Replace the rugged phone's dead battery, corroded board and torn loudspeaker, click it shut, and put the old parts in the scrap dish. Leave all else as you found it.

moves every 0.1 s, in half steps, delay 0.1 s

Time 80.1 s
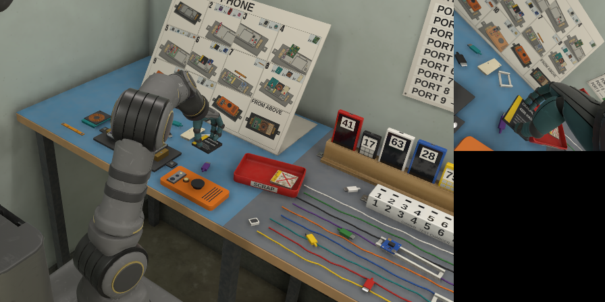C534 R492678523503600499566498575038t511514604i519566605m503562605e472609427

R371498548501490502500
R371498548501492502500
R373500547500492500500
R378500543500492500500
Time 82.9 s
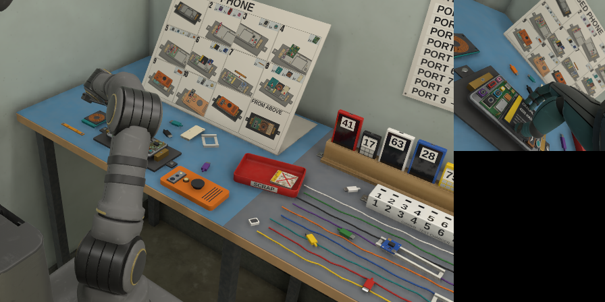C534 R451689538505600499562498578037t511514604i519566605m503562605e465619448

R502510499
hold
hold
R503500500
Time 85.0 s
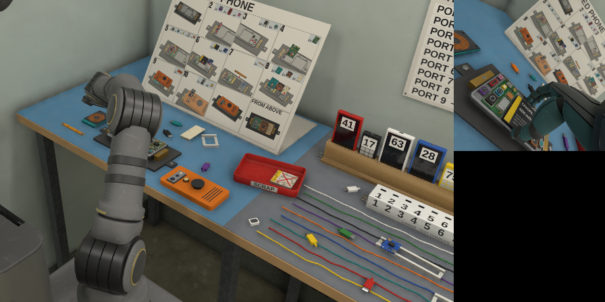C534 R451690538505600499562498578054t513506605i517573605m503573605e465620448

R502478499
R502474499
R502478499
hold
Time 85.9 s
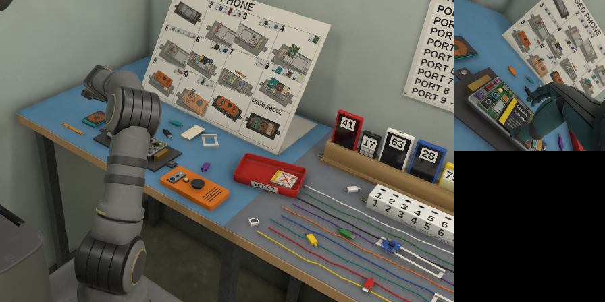C534 R451686538504600499562498578054t513506605i518573605m503572605e465619447

Rt500490500i497511500m500474484
Rt500486499i496514499m501469469
Rt500488498i496511498m502476466
Rm501489476
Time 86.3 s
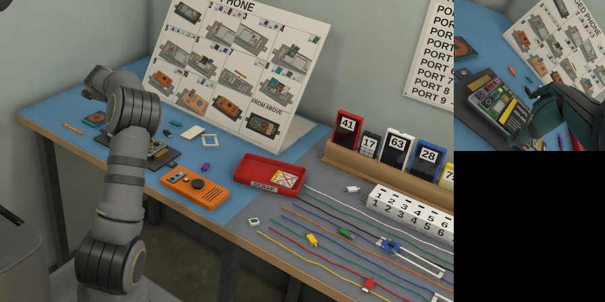C534 R451686538504600499562498578058t512493604i514587604m504540577e465619447

hold
Rt500498500m500498494
Rm500500496
R502496499t500506501i500497501
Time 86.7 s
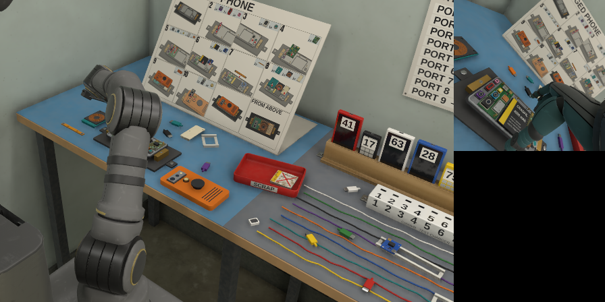C534 R451686538504600499562498578061t512489603i513589604m505536564e465619447

R503486500t500511498i500492501e507502499
R504478499t500515493i500489497
R516478497t500513488i500488491
R528486493500498503500t500511489i500488487
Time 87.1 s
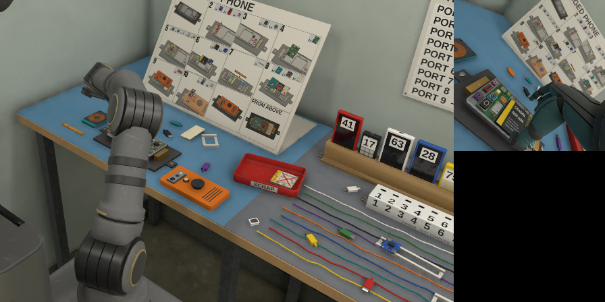C534 R451683538504600499562498578039t513505598i513576601m505537563e466618446

R550496488501494504500t501511493i501490490
R564506484501492507500t501511497i501490495
R566522483501494507500i501491499
R555536486499496506500t501510499i501489500
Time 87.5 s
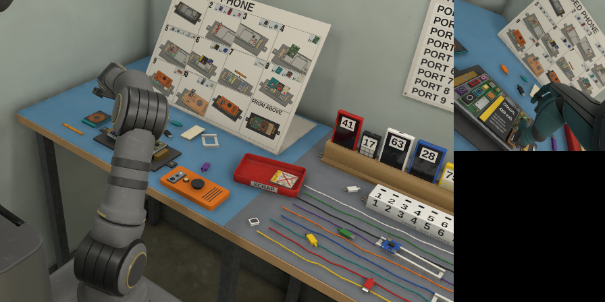C534 R460684536501600500560499580020t514517591i514563592m505537563e470616441

R536542491t500500499i500499499
R519538495501498502500t500501499i500498498m501500498
R506524498t500496500i501496500m501500500
Rt500502500i500496500
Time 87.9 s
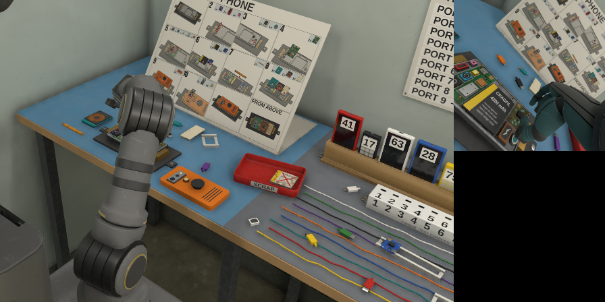C534 R465691535500600500559500581015t514520590i514558591m505537562e472616441

R502504499t500503500i500496501m500500501
hold
Rt501504500
Rt500501500i500498499
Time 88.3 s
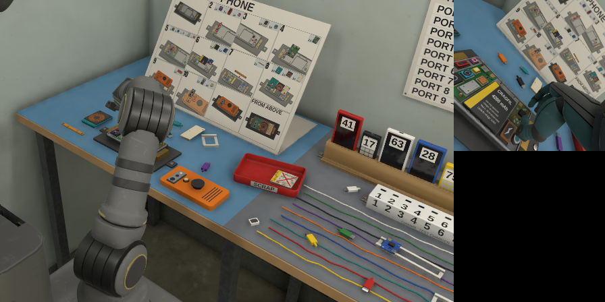C534 R465691535500600500558500581010t514523590i515554592m506537563e472616441

R503502500i500500499
R503510500i500499500
R503516500t500503499i500496499m500500498
R501516502t500501500i500499500m499500500
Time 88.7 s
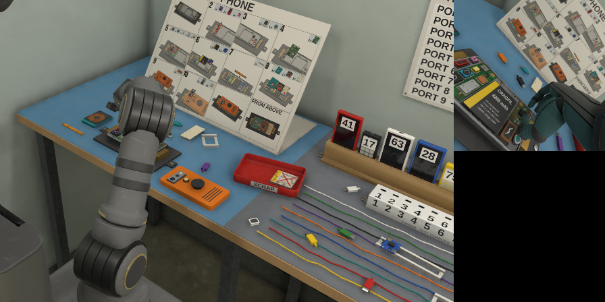C534 R465693535500600500559500581009t514524590i515553591m506537562e472616442

R500512500i500501500
Rm500500501
R502502499
R502500499498500501500
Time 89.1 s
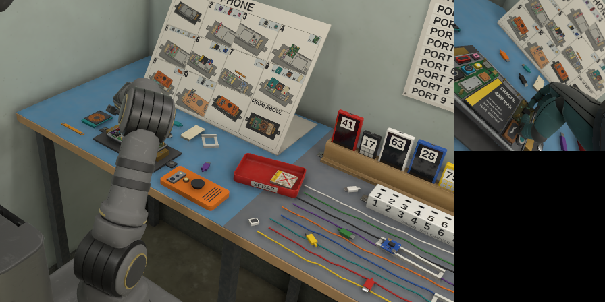C534 R465694535500600500558500581008t514524590i515554591m505537562e472616442

hold
hold
hold
Rt500502500i500498500
Rt500505500i500495500
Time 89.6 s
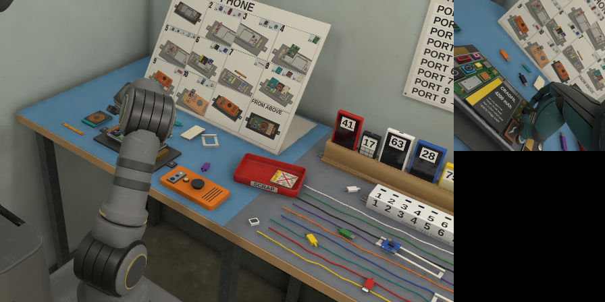C534 R465694535499600499559501581008t514524590i515553591m505537562e472617443

hold
Ri501495500
Ri501495500
Ri500495500
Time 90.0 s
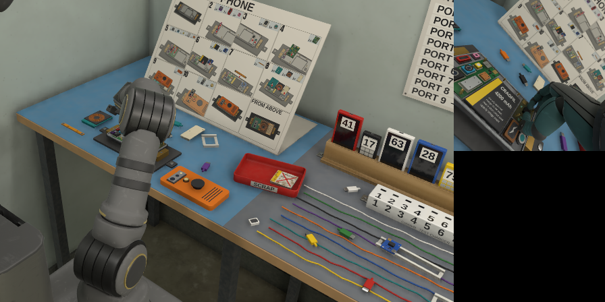C534 R465694535500600499558501581001t514529590i516548592m505537562e472617443

Rt501499499i500499499
Rt501502498i500498498m500500498
Rm500500497
Rt500504499i500496498
Rm500500497
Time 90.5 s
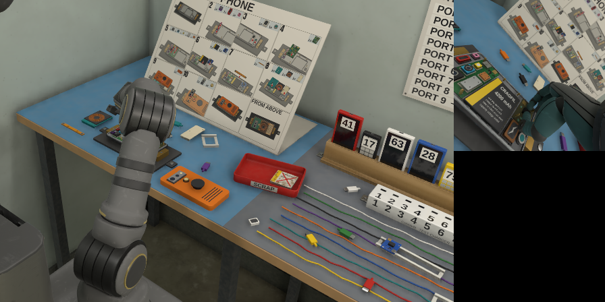C534 R465694535499600499558501581001t515529590i515547591m505537559e472617443

hold
Ri501496498m500500497
hold
hold
Rt500503499m500500498
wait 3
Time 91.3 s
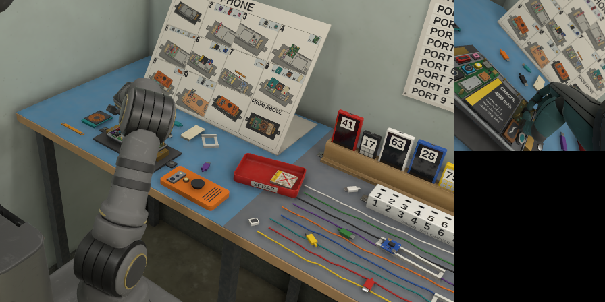C534 R465694535499600500559501581001t515529590i516547592m505537555e472617443

R500494500
R500484500
R502474499
R504468499
R510458497
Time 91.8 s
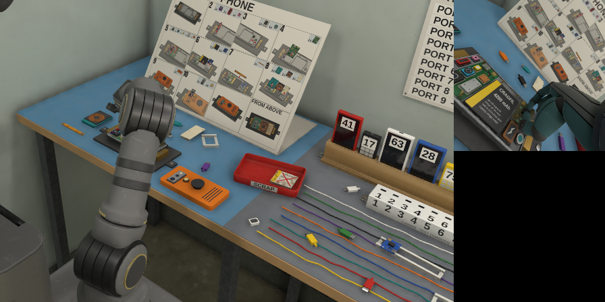C534 R465692535499600500558501581001t515529590i516547591m505537555e472616441

R522450495499498498500
R541450490
R560458485500496500500
R585474478500496500500
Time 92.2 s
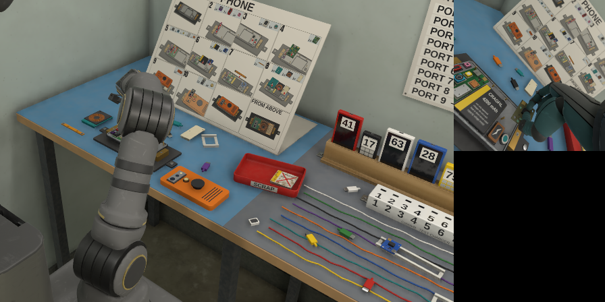C534 R469684534500600499558501582001t514529590i516547591m505537555e472613437

R607488473500494500500
R621496468500494500500e531490462
R630498467500494500500e535494464
R633500467500494500500e539498468
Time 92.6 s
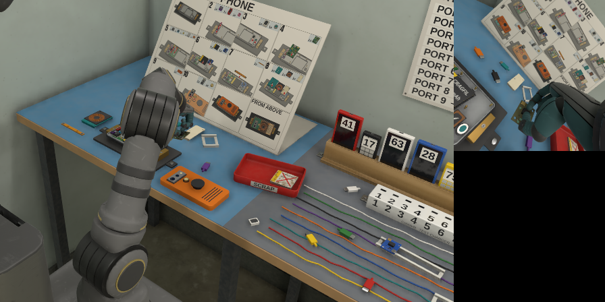C534 R487682529500600499555501584001t514529590i516547591m505537555e477611430

R634500466500492500500e541502472
R634500466500492500500e545508473
R634498466500494500500e551514477
R632498465500494500500
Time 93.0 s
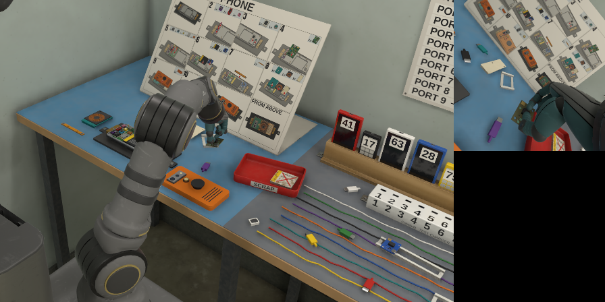C534 R510682524500600499551501586001t514529590i516547591m505537555e485612426

R626502468500494500500
R613510470502494499500
R594522476502494499500
R570538482
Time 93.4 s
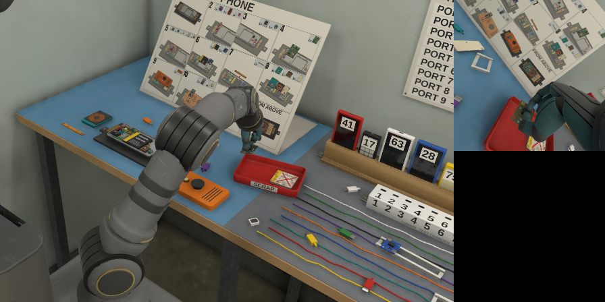C534 R530682518500600500548500588001t514528590i516547591m505537555e494617423

R547552488
R526550494
R510540497
R504524499
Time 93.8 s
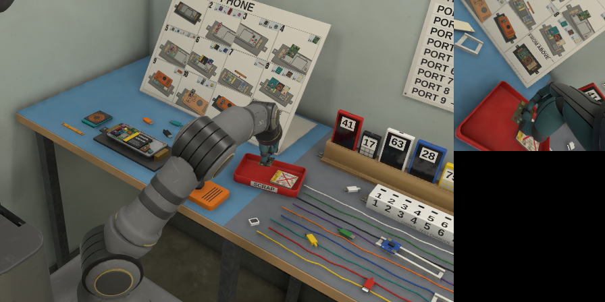C534 R538690516500600500547500588001t514528590i516547591m505537555e498620424

hold
hold
hold
hold
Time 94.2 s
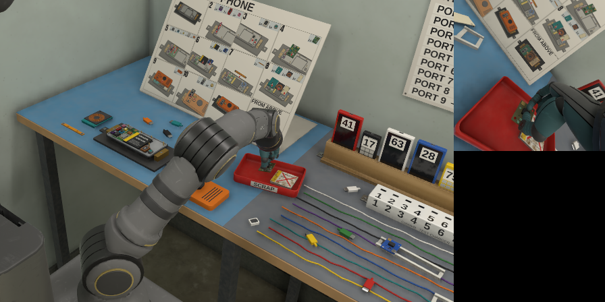C534 R539693516500600500547500588001t514528590i516547591m505537555e499620424

R497508500500498500500
R493516501
R494528502500498503500
R496532501
R498530501
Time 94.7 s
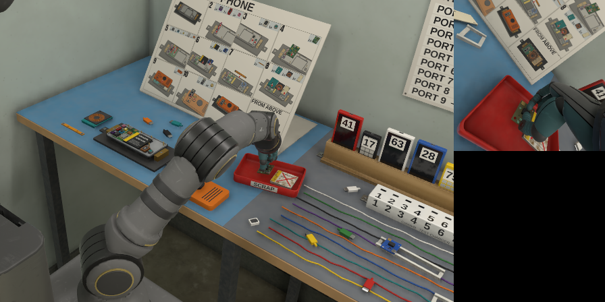C534 R538696516500600500546500589001t514528590i516547591m505537555e500621425

R500522500
hold
hold
hold
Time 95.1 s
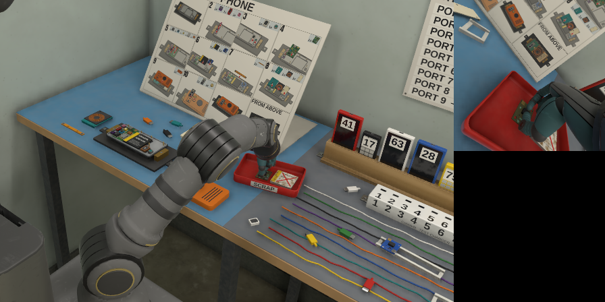C534 R537699517499600500546501589001t514529590i516547591m505537555e500622426

Rt501503499i500497499
Rt500501500i500499500
Rt500499500i500501500
Rt500498500
Rt500497500i500503500
Rt500497500i500503500
Rt500497500i499506500m500500503
Rm500500505
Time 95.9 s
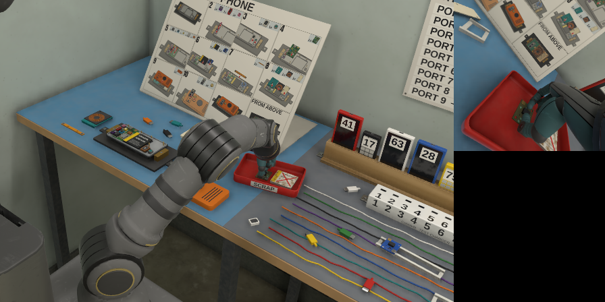C534 R537699517499600500546501589006t514525590i516551591m505537555e500622426

Rt500499500m500500505
Rm500500504
Rm500500503
hold
hold
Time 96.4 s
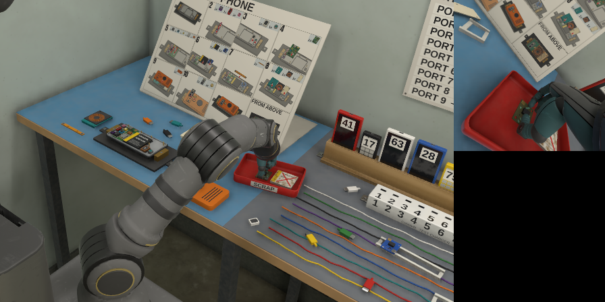C534 R537699517499600500546501589008t514524590i515554592m505537562e500622426

hold
R500498500
R500488500
R502472499
R506450495
R516434487
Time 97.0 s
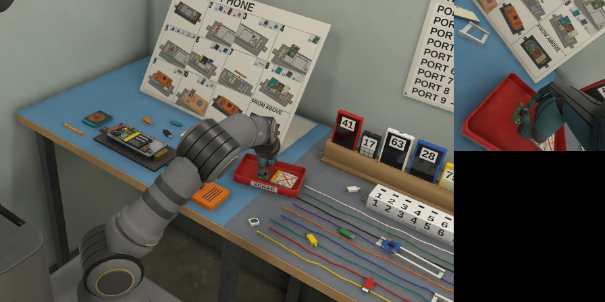C534 R538696516499600500546501589008t514524590i515554592m505537562e499621425

R530430473500502500500
R547438457500504500500e504492461
R570456438500506500500e513498453
R586476422500508500500e519504451
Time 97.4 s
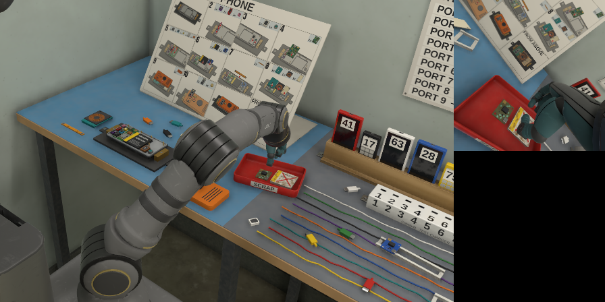C534 R545685510500600500548500588008t514524590i515554592m505537562e499619418

R597490413500508500500e525510451
R600498411500508500500e526516453
R600500411500508500500e529520456
R601500408500510500500e528524459
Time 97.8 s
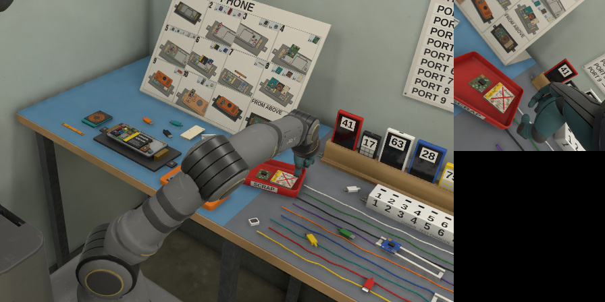C534 R562684495500600500552500586008t514524590i515554592m505537562e504621410

R601500408500510500500e529528463
R601500408499510498500e532534466
R602500410499508498500e533538471
R602500410500508500500
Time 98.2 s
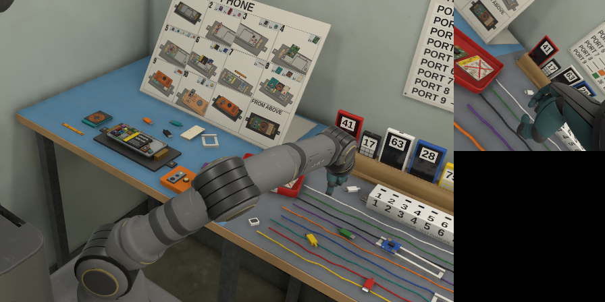C534 R579684479500600500556500583008t514524590i515554592m505537562e509627404

R602500410500508500500
R599502409500510500500
R594510416499510498500
R583520425499508498500
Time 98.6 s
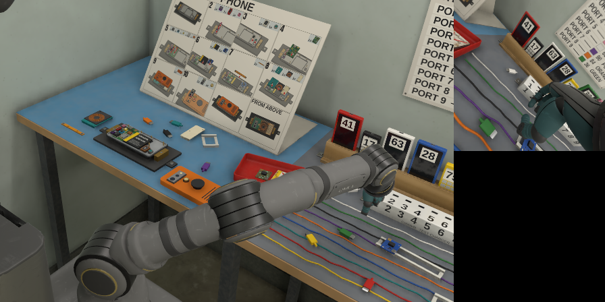C534 R596684464499600500561500580008t514524590i515554592m505537562e515635402

R566538441499506498500
R546552458500504500500
R527554476
R512546490
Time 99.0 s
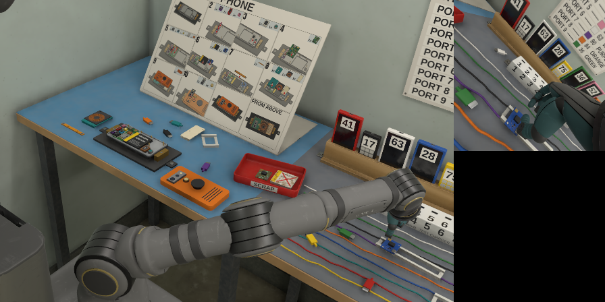C534 R605692455499600500563500578008t514524590i515554592m505537562e520643402

R505528496
hold
R500504500
hold
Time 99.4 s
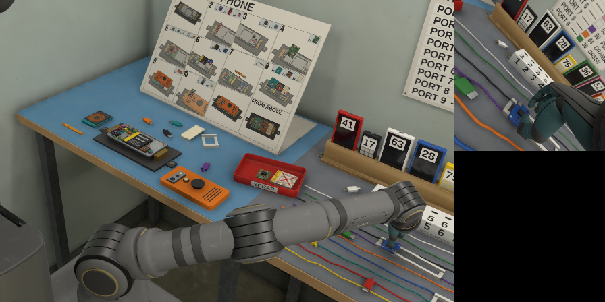C534 R606695455499600500563500578008t514524590i515554592m505537562e520645402

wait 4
R500498503
hold
hold
R498500501
hold
hold
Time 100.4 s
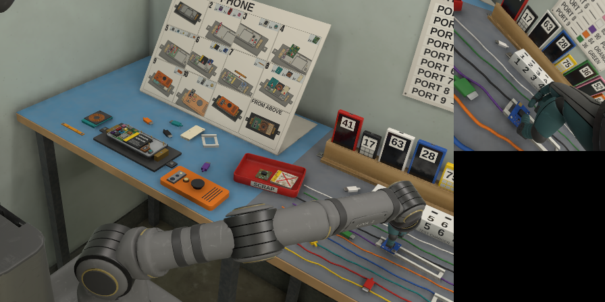C534 R606695455499600500563500578008t514524590i515554592m505537562e520645402

hold
R500508500499502498500t501499500i500501500
R501516502
R501518502t500499500
R501516502500502500500
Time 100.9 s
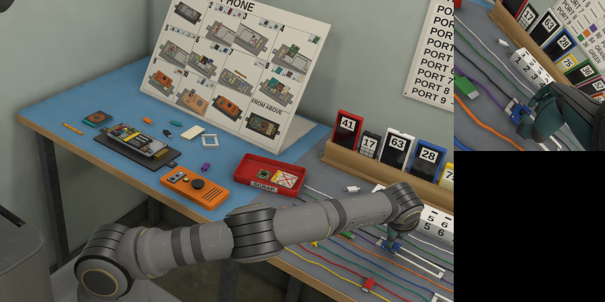C534 R606697455500600500564500577010t515524590i515555592m505537562e520645402

R500510500
R500506500
hold
hold
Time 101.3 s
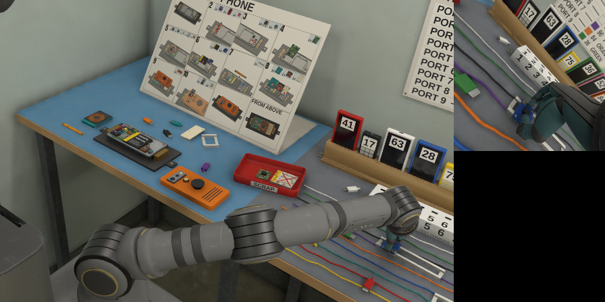C534 R606699455500600500564500577010t514523590i515555592m505537562e520645401

hold
Rt500502500i500497500
Rt500505500i500495500
hold
Ri500495500
Ri500495500
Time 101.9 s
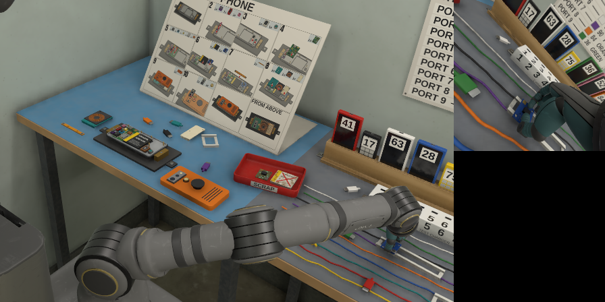C534 R606699455500600500564500577004t514527590i515551592m506537562e520645401

Rt500501500i501495500
Rt500499500i500499500
Rt500500499i500498498
Rt501502498i501497497m500500497
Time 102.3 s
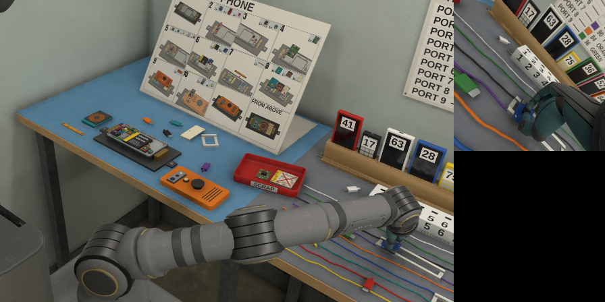C534 R606699455500600500564500577002t514527590i515548592m506537562e520645402

Ri501497498
Rt501504499i501496499
Rm500500497
hold
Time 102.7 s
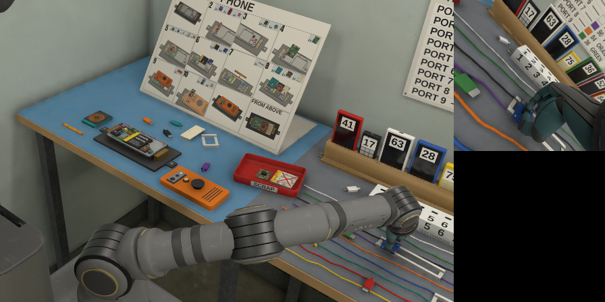C534 R606699455500600500564500577001t515528590i516547591m506537559e520645402

Rm500500497
Rm500500497
R500496500
R500490500
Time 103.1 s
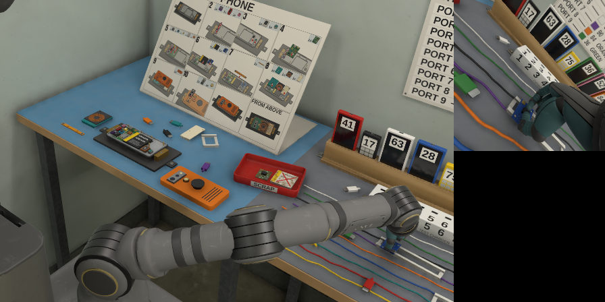C534 R606699455500600500564500577001t515528590i516546592m506537555e520645402

R500482500
R498476501
R498468501
R498460501
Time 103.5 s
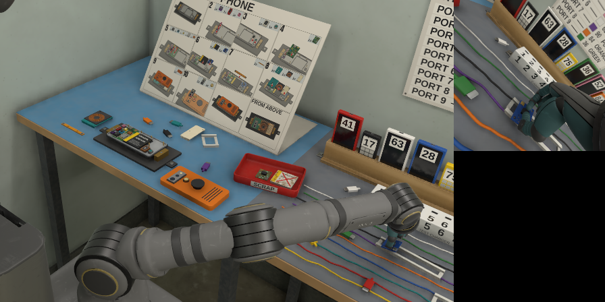C534 R606696455500600500564500577001t515528590i516546592m506537555e520644402

R501458502
R501462502
R500472503
R500484500
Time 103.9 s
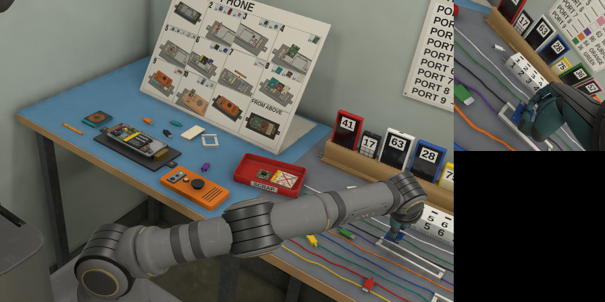C534 R606689455500600500564500577001t515528590i516546592m506537555e519642403

hold
hold
hold
hold
B499507500
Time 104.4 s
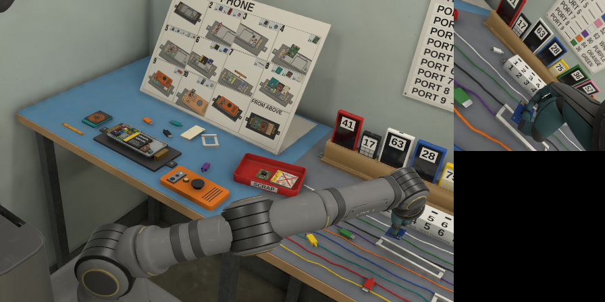C534 R606688455500600500564500577001t515528590i516546592m506537555e519642403

B496520500
B493535500
B491546500
B489554500
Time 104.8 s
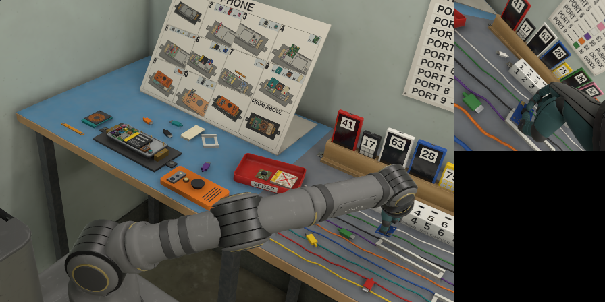C534 R594688461500600500564500577001t515528590i516546592m506537555e507642409

B488558500
B489558500
B490554500
B491546500
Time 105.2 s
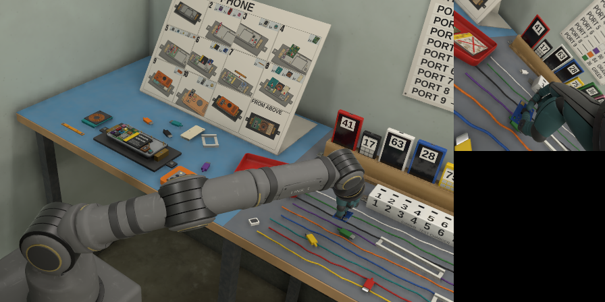C534 R573688470500600500564500577001t515528590i516546592m506537555e484642419

B493535500
B495522500
hold
hold
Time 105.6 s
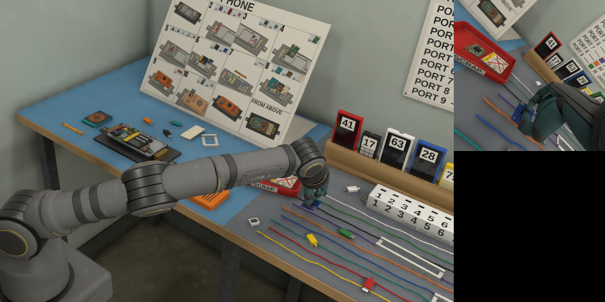C534 R561688476500600500564500577001t515528590i516546592m506537555e474642424

Rt500505498m500501499
hold
hold
hold
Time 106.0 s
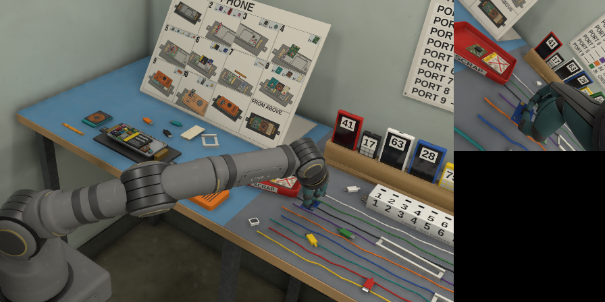C534 R561688475500600500564500577001t515528590i516546592m506538554e474642423

R488498507
R474498516
R457496527
R441496538500498500500
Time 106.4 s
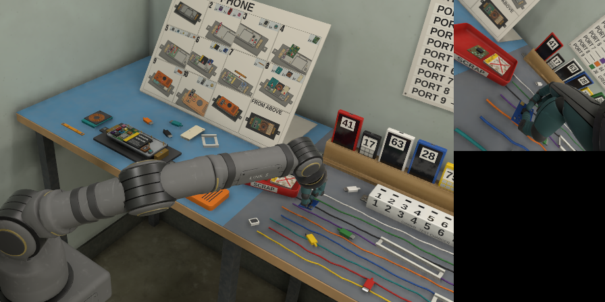C534 R559688477500600500564500577001t515528590i516547592m506538554e473639422

R421494549
R406492558
R394492566500498500500
R387492571
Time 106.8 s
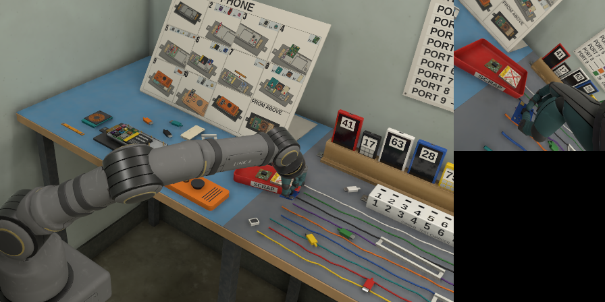C534 R545687485501600500564500577001t515528590i516547592m506538554e465628421

R383492572500496503500
R383492572500496503500
R383494572e446454523
R383494572e445460527
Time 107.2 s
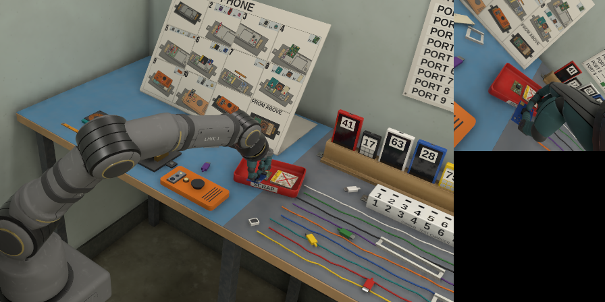C534 R525685498500600500562500578001t515528590i516547592m506538554e455618424

R385492571500498500500
R384492573500496500500
R386492572
R386492572
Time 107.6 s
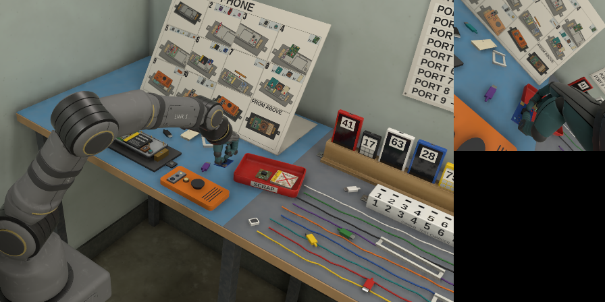C534 R505684510501600500561500579001t515528590i516547592m506538554e444612430

R385492571500498503500
R383492572501496502500
R387492571
R392492567
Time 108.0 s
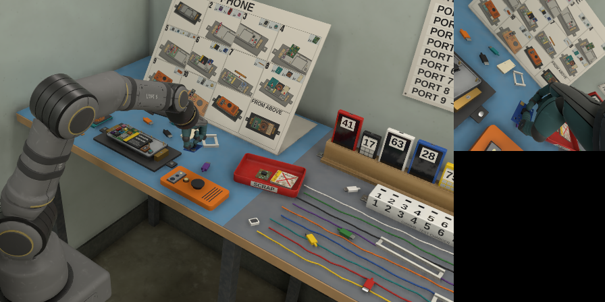C534 R485683522500600500560500580001t515528590i516547592m506538554e436609436

R404498560500498500500
R419504550
R441520538
R462536526501498502500
